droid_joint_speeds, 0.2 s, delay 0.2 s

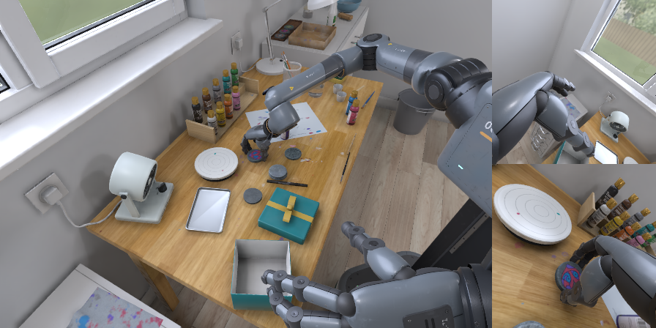R joints -10 82 -4 103 -137 68 -101, 457 -508 17, -2 0 -100, 54 -84 -1, 54, tips 16 11 123, 27 82 125, 6 82 124, -13 40 62. L joints 43 54 -6 113 -115 67 -95, 574 74 410, 25 -84 -47, -95 -30 3, 96, tips 17 13 122, 29 -106 124, 6 -107 125, -18 -107 121. Torso joints 573. Camera 686 202 727, -18 -68 -71, -95 30 -4

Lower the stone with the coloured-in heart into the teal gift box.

[0.26, 0.42, -0.51, -0.02, 0.24, -0.24, 0.30, 0.59, 0.000, 0.000, 0.000, 0.000, 0.000, 0.000, 0.000, 0.000, 0.000, 0.000, 0.005, -0.009, -0.01, 0.00, 0.00, 0.00, 0.00, -0.01, -0.01, 0.00, 0.000, 0.000, 0.000, 0.000, 0.000, 0.000, 0.000, 0.000, 0.000, 0.000, 0.000, 0.000, 0.003]
